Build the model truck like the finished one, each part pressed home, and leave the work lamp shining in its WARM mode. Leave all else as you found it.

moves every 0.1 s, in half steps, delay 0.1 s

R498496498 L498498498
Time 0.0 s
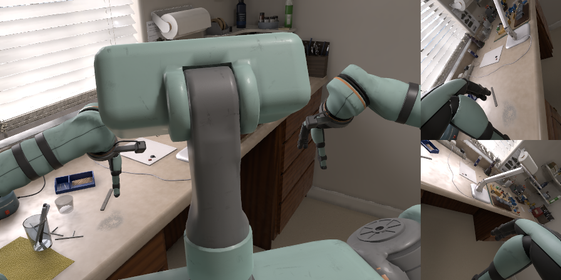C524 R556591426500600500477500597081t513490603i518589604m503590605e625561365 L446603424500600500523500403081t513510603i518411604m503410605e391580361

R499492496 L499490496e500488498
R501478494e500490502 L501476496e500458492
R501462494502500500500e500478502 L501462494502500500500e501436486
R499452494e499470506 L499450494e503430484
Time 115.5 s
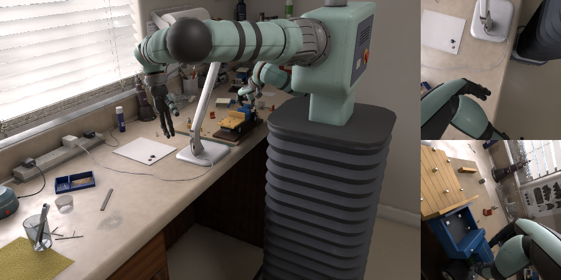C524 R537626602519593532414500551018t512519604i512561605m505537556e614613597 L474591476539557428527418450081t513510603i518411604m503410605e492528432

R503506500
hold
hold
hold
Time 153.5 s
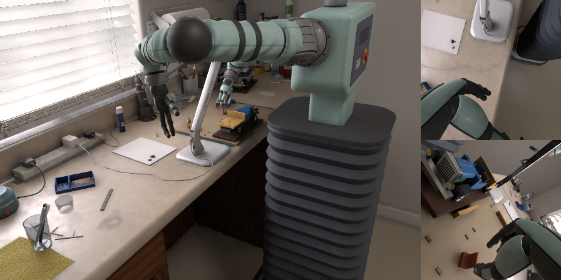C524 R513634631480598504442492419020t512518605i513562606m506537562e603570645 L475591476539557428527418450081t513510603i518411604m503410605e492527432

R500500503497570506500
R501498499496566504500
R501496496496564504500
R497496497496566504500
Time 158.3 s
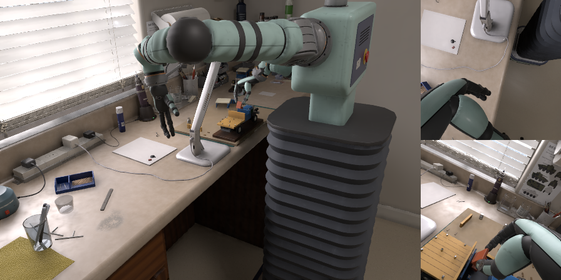C524 R529617589477593471420499560010t513523604i513553605m506538553e621605616 L474591476539557428527418450081t513510603i518411604m503410605e492528432

hold
hold
hold
R501506501503500500500
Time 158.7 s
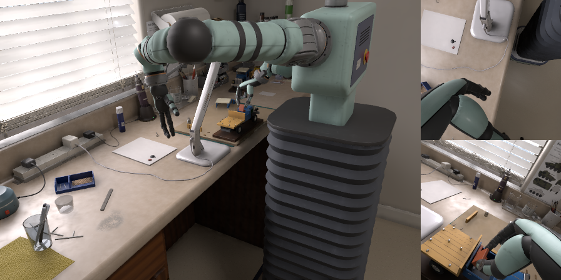C524 R530619588480593469418501557010t513523604i513553605m506538553e623605616 L474591476539557428527418450081t513510603i518411604m503410605e492528432

R501514501507500501500
R504516501506500500500
R504514501
R503514503
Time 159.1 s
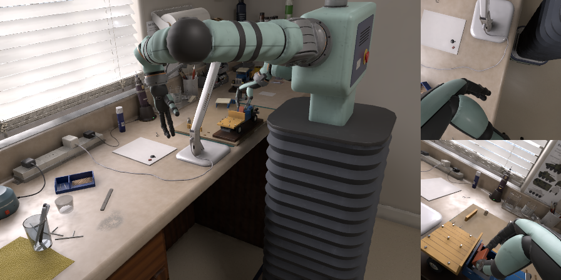C524 R530622588480594472418499557010t513523604i513553605m506538553e624605616 L474591476539557428527418450081t513510603i518411604m503410605e492528432

R503514503
R503512500
R501508499
R500504497
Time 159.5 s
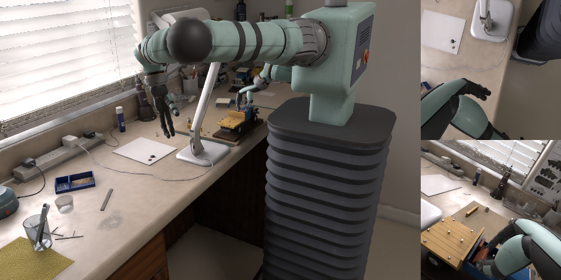C524 R531625588480594472418499557010t513523604i513553605m506538553e625605615 L474591476539557428527418450081t513510603i518411604m503410605e492528432

R501502496
R501500496
R500500497
hold
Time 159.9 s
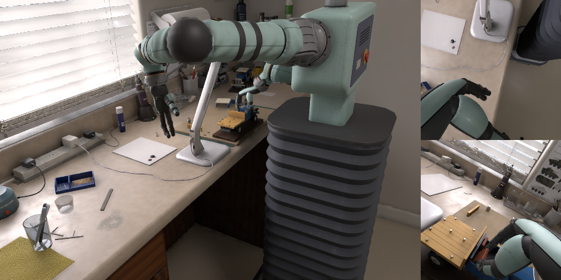C524 R530626587480594472418499557010t513523604i513553605m506538553e625606615 L474591476539557428527418450081t513510603i518411604m503410605e492528432

R503500500
hold
R503498500
hold
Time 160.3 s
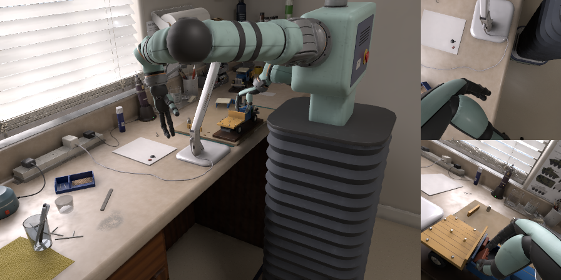C524 R530627587480594472418499557010t513523604i513554605m506538553e625606614 L474591476539557428527418450081t513510603i518411604m503410605e492528432

hold
Rt500504499i501496499
Rt499500500i500500501
Rt500499500i500501500
